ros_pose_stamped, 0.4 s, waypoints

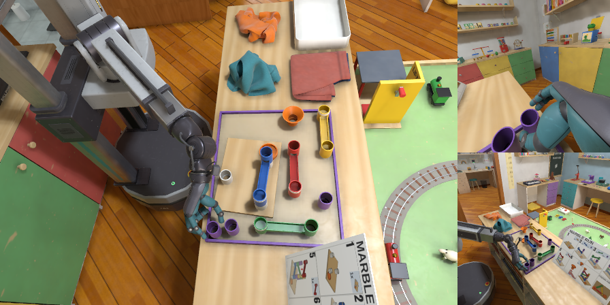R 432 -609 824, 47 -56 -68, -77 -64 0, 50, tips 15 15 122, 24 80 123, 7 80 123, -9 31 78, -18 32 70. Base. Camera 607 -832 1662, -13 48 -87, 99 3 -14
pose: {position: {x: 0.4319, y: -0.6086, z: 0.8241}, orientation: {x: 0.831, y: -0.388, z: 0.361, w: 0.168}}
gripper: {position: 0.0502}
thumb: {thumb_x: 0.0153, thumb_y: 0.0148, thumb_z: 0.1218}
index: {index_x: 0.0239, index_y: 0.0801, index_z: 0.1230}
middle: {middle_x: 0.0066, middle_y: 0.0800, middle_z: 0.1228}
ring: {ring_x: -0.0086, ring_y: 0.0310, ring_z: 0.0779}
little: {little_x: -0.0182, little_y: 0.0322, little_z: 0.0699}
base: {forward: 0.0000, left: 0.0000, turn_left: 0.000}

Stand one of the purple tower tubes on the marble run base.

pose: {position: {x: 0.4319, y: -0.6086, z: 0.8161}, orientation: {x: 0.830, y: -0.394, z: 0.357, w: 0.168}}
gripper: {position: 0.0463}
thumb: {thumb_x: 0.0153, thumb_y: 0.0178, thumb_z: 0.1218}
index: {index_x: 0.0239, index_y: 0.0766, index_z: 0.1230}
middle: {middle_x: 0.0066, middle_y: 0.0765, middle_z: 0.1228}
ring: {ring_x: -0.0086, ring_y: 0.0308, ring_z: 0.0773}
little: {little_x: -0.0179, little_y: 0.0324, little_z: 0.0706}
base: {forward: 0.0001, left: 0.0006, turn_left: 0.000}
